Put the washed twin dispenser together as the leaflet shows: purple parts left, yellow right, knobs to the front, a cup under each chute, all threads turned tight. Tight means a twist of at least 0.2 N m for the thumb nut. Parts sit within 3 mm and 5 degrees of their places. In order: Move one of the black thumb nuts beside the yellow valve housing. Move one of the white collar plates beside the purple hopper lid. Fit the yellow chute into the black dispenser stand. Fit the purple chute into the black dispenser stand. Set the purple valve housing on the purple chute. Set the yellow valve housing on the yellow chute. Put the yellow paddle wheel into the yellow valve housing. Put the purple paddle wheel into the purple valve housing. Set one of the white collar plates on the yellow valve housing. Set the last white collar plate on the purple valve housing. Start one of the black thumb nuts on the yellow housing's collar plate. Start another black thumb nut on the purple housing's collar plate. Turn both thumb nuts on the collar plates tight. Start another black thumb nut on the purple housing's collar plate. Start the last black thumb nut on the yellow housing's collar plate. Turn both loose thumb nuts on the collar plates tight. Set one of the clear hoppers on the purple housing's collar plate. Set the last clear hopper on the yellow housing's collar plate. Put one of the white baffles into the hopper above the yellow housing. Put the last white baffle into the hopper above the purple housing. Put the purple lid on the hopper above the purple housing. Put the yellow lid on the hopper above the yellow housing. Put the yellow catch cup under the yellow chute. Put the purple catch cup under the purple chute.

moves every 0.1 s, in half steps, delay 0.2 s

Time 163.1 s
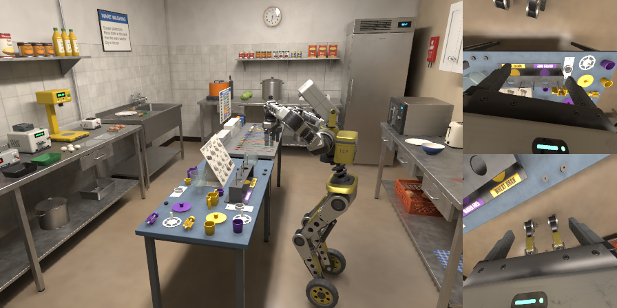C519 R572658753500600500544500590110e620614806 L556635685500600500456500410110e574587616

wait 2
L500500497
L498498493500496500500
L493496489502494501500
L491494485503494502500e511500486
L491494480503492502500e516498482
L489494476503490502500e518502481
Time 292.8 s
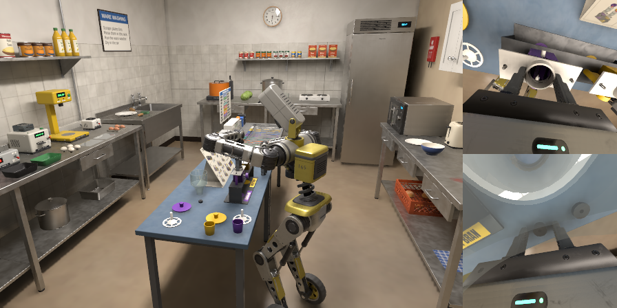C519 R557723773501600500547500588050e625649759 L508678687499600499523501597056e473617625

R500500500500500500460
R500500500500500500460
R500500500500500500470
hold
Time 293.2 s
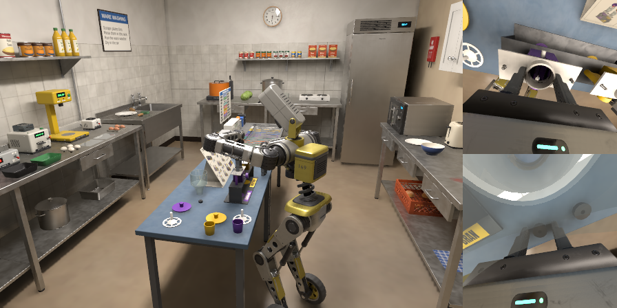C519 R557723773500600500547500588024e625649759 L508678687499600499523501597055e473617625

hold
hold
L500500500500500500500
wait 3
L500500500500500500514
hold
hold
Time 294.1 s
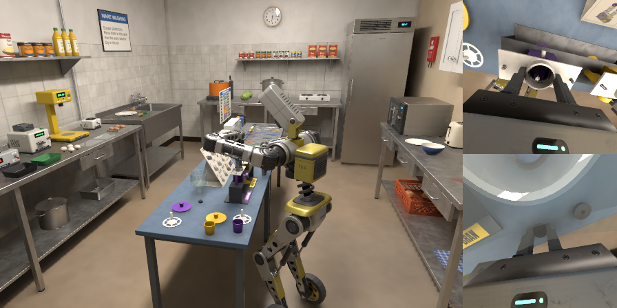C519 R557723773500600500547500588024e625649759 L508678687499600499523501597066e474617625

hold
R500494500 L500494500
R501478498 L500480500503500500500
R499462489 L495460493
R498452468 L481442479
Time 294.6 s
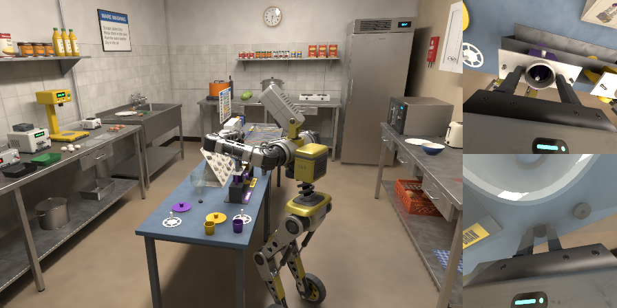C519 R557722773501600500547500588024e625648759 L508677687499600499523501597069e474616625

R495446445 L466438465
R491440421 L458448454
R486436408 L456466452
R483436402 L463484460500500500500e495500448
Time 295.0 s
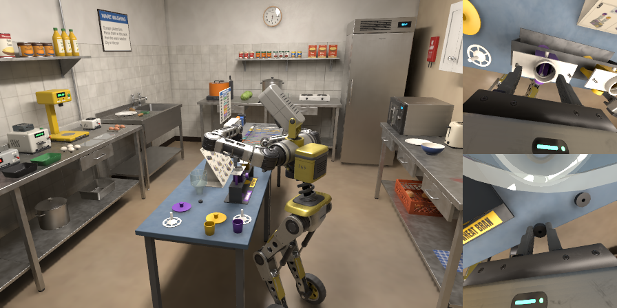C519 R556711764500600501547499588024e627644760 L503665682499600501523500597069e472612615

R477436400 L477494474e499498466
R473436402 L490498490
R471440408497500500500 L497500498
R471448421
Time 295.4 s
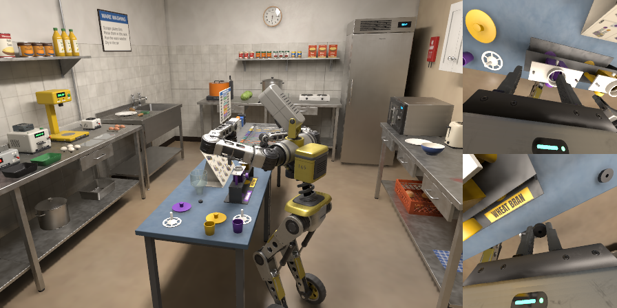C519 R551695740500600501547499588024e620641761 L497662674500600501523499597069e472612607

R476458437
R479474455
R486488473
R494496488
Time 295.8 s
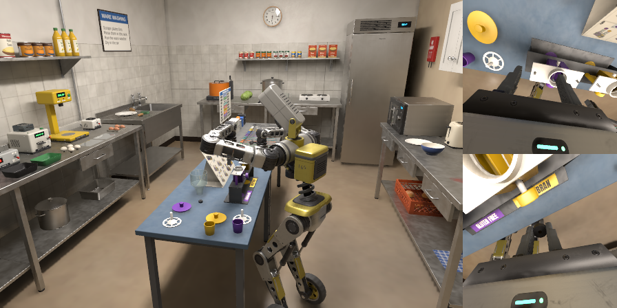C519 R546686727500600500547500588024e609639760 L497662674500600501523499597069e472612607

R498498496
hold
hold
B499500498
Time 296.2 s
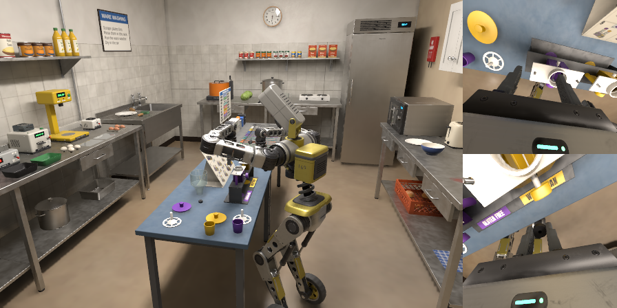C519 R545685724500600500547500588024e607638760 L497662674500600501523499597069e472612607

B495500490
B489500476
R504500501 L503500500 B482501462
B476501450
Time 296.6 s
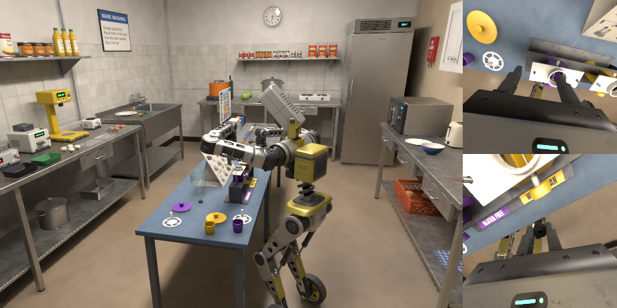C519 R548685724500600500549500587024e613638758 L498662675500600501525499597069e472612609

L502500501 B472501441
B468502433
B466502429
B466502427
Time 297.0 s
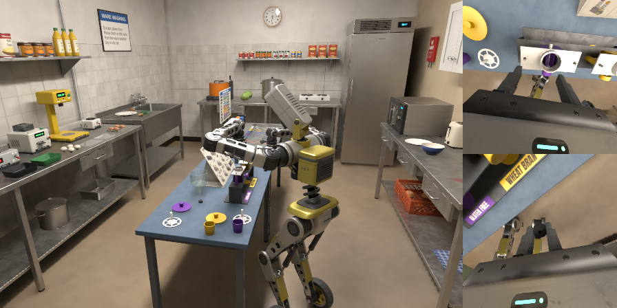C519 R570685722500600500563500578024e642638743 L513662682500600501540500591069e478612622

B467502428
L500500500 B468503433
B471502440
B476501449
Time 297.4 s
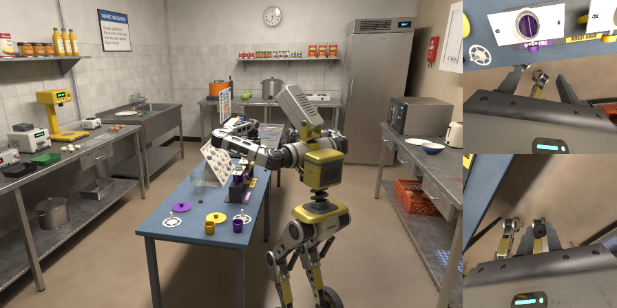C519 R599685713500600500578500562024e673638718 L535662687500600501560500580069e487612636

B482501460
R499500502 B488501473
L497500500 B494500487
R497500500 L497500500 B503500495
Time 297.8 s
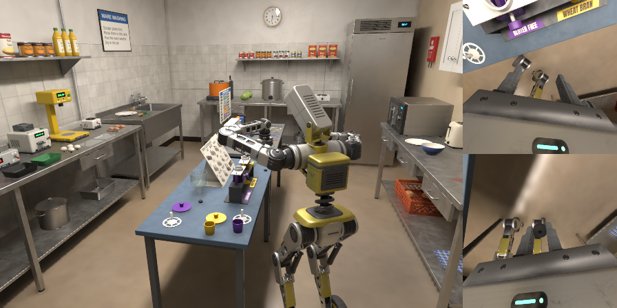C519 R616685704500600500586500550024e689638701 L549662687500600501571500571069e493612643

B514500494
B526499488
B538499482
B548499477
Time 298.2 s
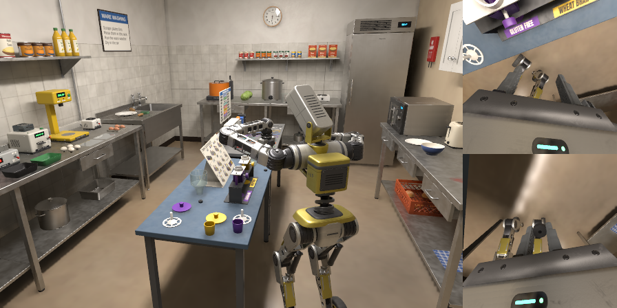C519 R618685706500600500588500548024e690638704 L550661691500600501572499569069e492612650

B555499473
R500500503 B560498471
R502500501 B563498470
B563498470
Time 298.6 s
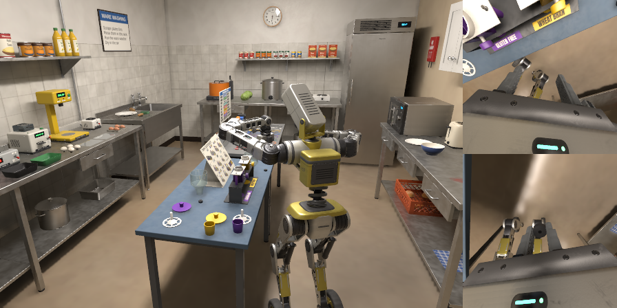C519 R620685727500600500591500542024e692638720 L552662717500600501577499564069e491612682

B561499471
B555499473
B548499477
B539499481
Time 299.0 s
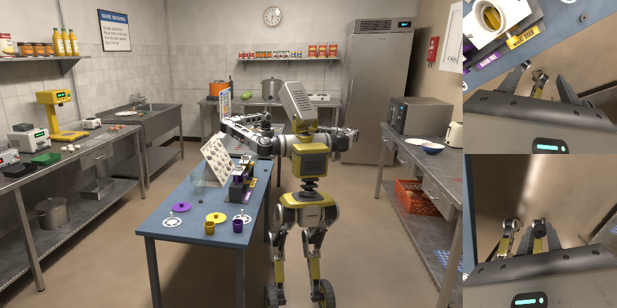C519 R625685753500600500594500533024e696638739 L556662748500600501583500556069e493612719

B528499486
B516500492
hold
hold
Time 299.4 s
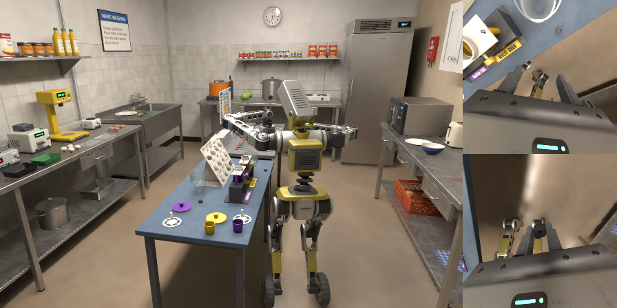C519 R630685767500600499596500528024e699638748 L560662766500600500586500552069e495612737

hold
L500500500
hold
hold
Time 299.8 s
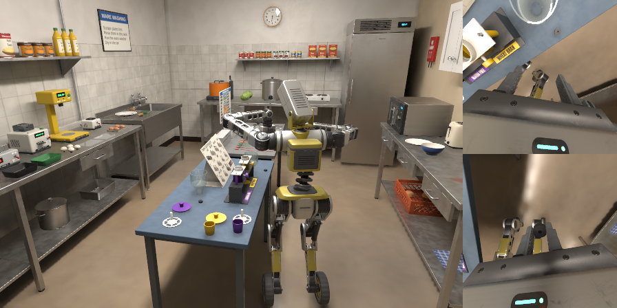C519 R630685767500600500596500528024e699638748 L560662766500600501586500552069e495612736

L489496501500488500500
L473494504500474500500
L451500507500458500500
L434506512500444500500
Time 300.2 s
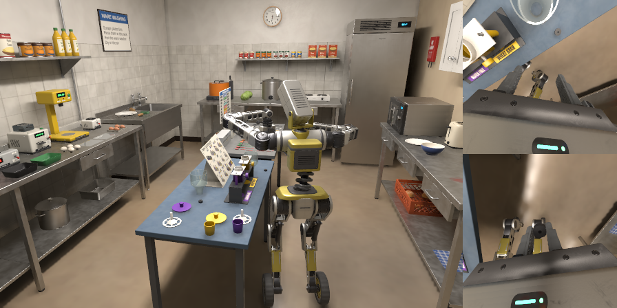C519 R630685767500600500596500528024e699638748 L559661767500600501582500557069e493613735

L428512514500434500500
L428516514500428500500e465512460
L432520515500424500500e472512465
L435520517500422500500e476512469
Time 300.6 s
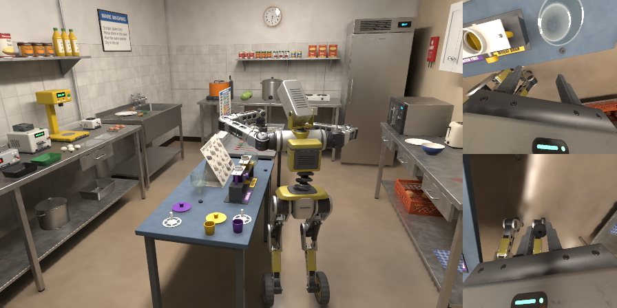C519 R630685767500600500596500528024e699638748 L544663769500600501550499587069e485616726

L438522517499420502500e480514474
L441522517500418500481e485512478
L444524516500418500500e486510479
L448524517500418500500
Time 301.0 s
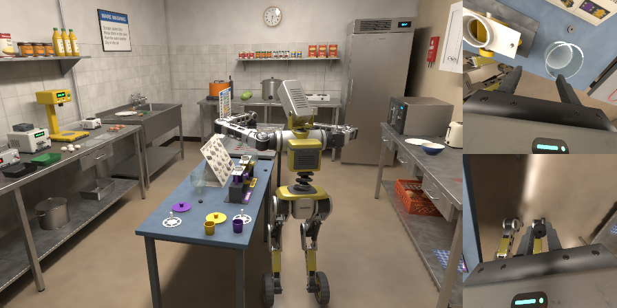C519 R630685767500600500596500528024e699638748 L530667773500600500491500600069e480618720

L449524519500416500500
L454526520500416500500
L455528521500416500500
L458530520500414500500
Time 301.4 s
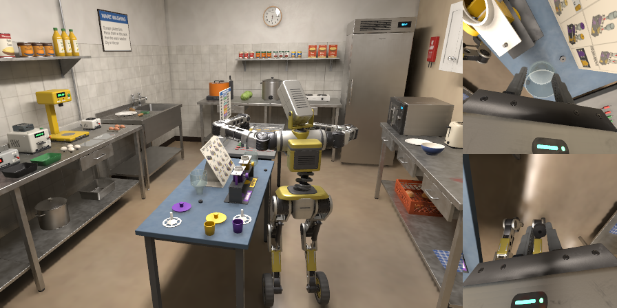C519 R630685767500600500596500528024e699638748 L517674777500600500428500569050e478621717

L463530521499414502500e500500500
L466532524500414500500
L470532525502414501500
L473536524500414500500
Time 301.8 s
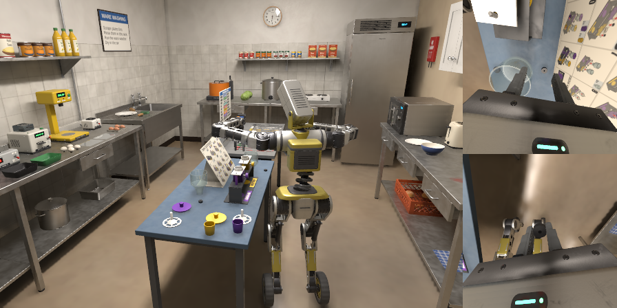C519 R630685767500600500596500528024e699638748 L510679781500600499402500519050e478623717

L479538527500414500500
L482540526500414500500
L489542527502414501500e513502523
L495544529502414501500
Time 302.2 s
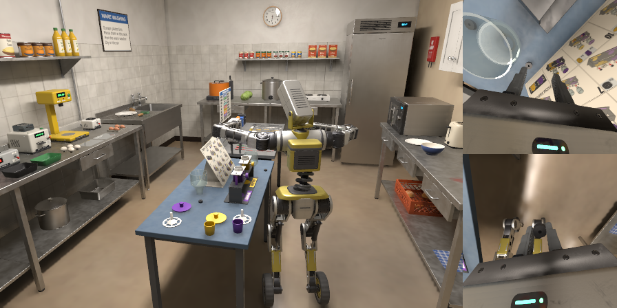C519 R630685767500600500596500528024e699638748 L504688787500600499411500455050e479626721

L502544530500414500500
L509548527500414500500
L514550527500416500500
L520552526500420500500
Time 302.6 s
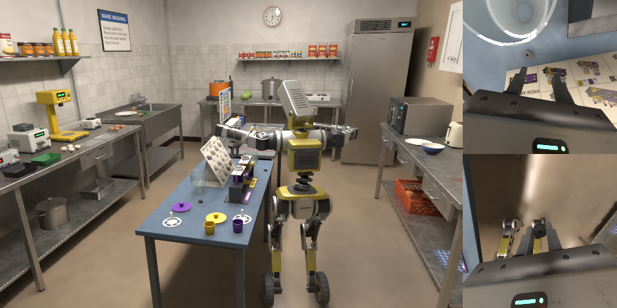C519 R630685767500600500596500528024e699638748 L503698793500600499457499410050e483628727

L521550522502430501500e522516527
L520548516502442501500e521510525
L514538511501458498500
L506528505501474498500
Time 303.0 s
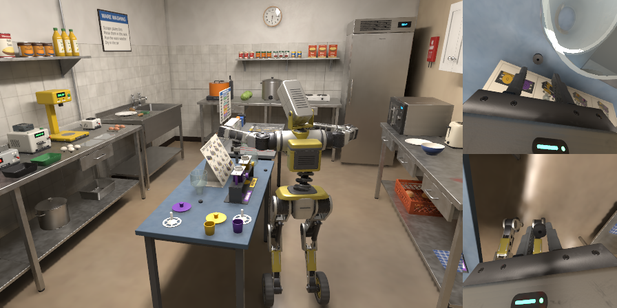C519 R630685767500600500596500528024e699638748 L508709798500600500512500401050e488631734

L502514501502488501500
hold
L502500501500500500500
hold
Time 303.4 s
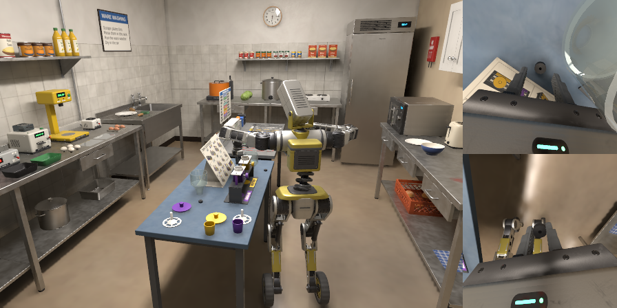C519 R630685767500600500596500528024e699638748 L509714799500600500529500404050e489633735

hold
hold
hold
L500518497
L500536497
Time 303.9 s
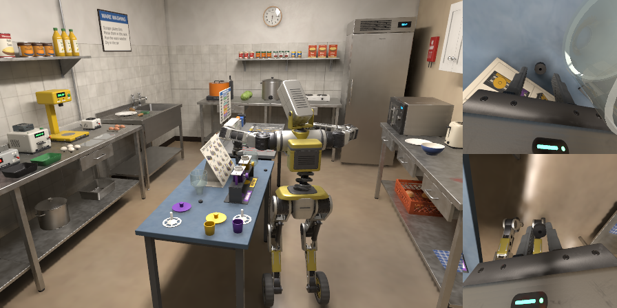C519 R630685767500600500596500528024e699638748 L509714800500600500529500404050e489633735

L501542498
L500538500
L500522500
hold
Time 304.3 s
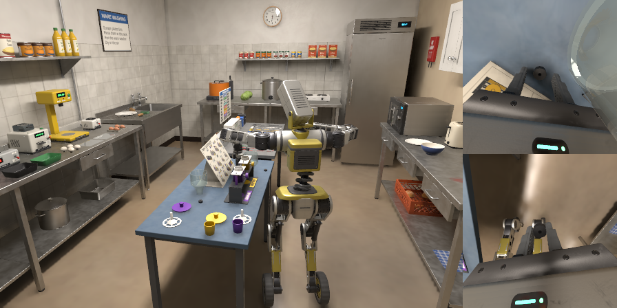C519 R630685767500600500596500528024e699638748 L509722799500600500529500404050e491637736

hold
L500500500500500500460
L500500500500500500460
L500500500500500500460
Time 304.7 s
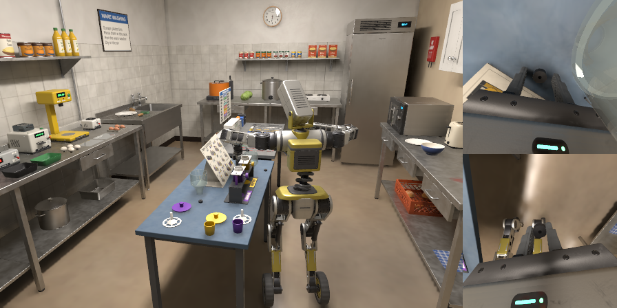C519 R630685767500600500596500528024e699638748 L509723799500600500529500404049e491637737

L500500500500500500474
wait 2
R502498481 L498482499
R502494458 L498460496
R503488438 L487432487
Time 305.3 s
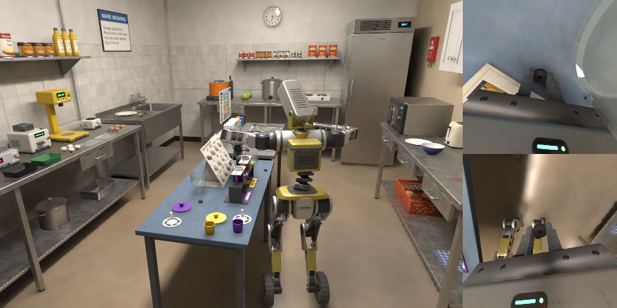C519 R630685766500600500596500528024e699638747 L509723799500600500529500404025e490637736

R502484430 L477412474e469454462
R500486442 L476396466
R501490460 L487390459
R501494480 L507390459
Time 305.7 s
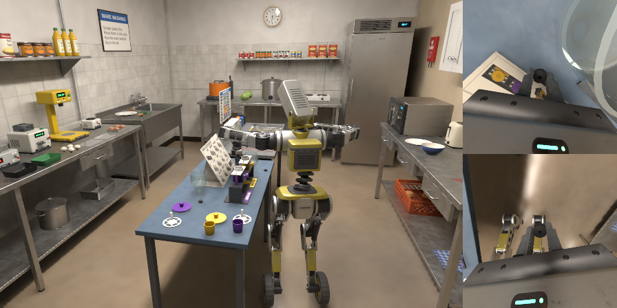C519 R630682753500600500596500528024e702637746 L506706795500600501529501404025e484628728

L527394460
R500500500 L553402463
L575412467e509462502
L593428476e523460523
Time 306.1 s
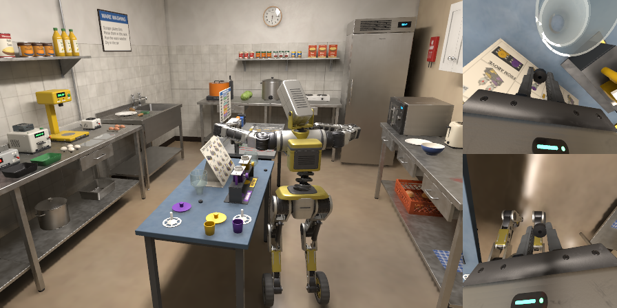C519 R630681749500600500596500528024e702637746 L509683787500600501529501404025e480621720

L602446484e530466534
L599466491e535472540
L586480494
L564496497
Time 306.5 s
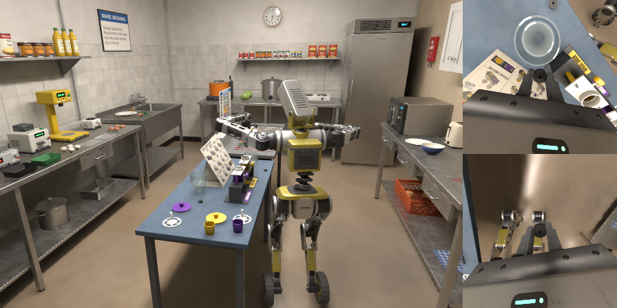C519 R630681749500600500596500528024e702637746 L529668782500600500529500404025e485614727

L541506500
L520506501
hold
hold
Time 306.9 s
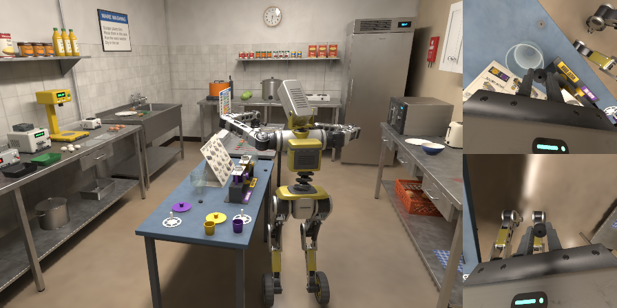C519 R630681749500600500596500528024e702637746 L541668782500600500529500404025e490612731

hold
B499500502
B499500508
B500500517
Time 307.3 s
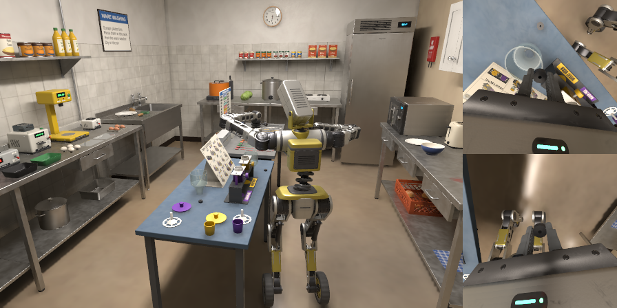C519 R630681749500600500596500528024e702637746 L541668781500600500529500404025e490612731

B500500527
B500500536
R498500499 L498500499 B500500544
B500500551
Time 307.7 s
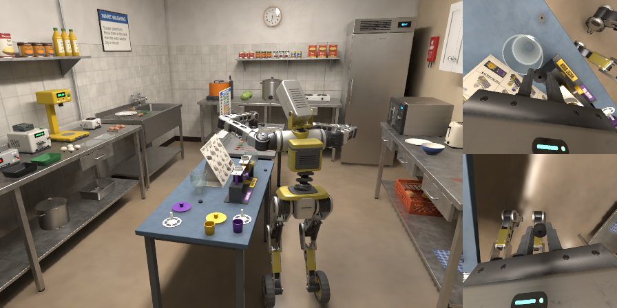C519 R624681751500600500593500536024e696637753 L533668776500600500537500407025e485612722

B500500558
L498500499 B500500564
B500500569
B500500574
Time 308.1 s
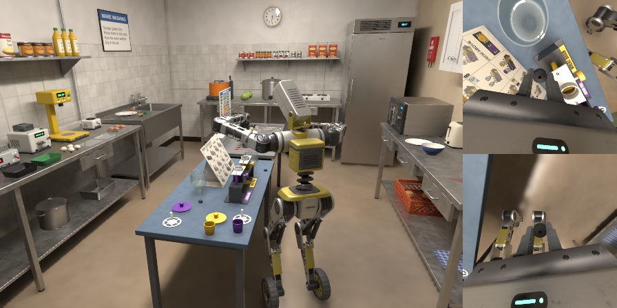C519 R610681754500600500586500551024e680637769 L516668763500600500552500415025e479612702

B500500577
R497500500 B500500579
B500500580
B500500580
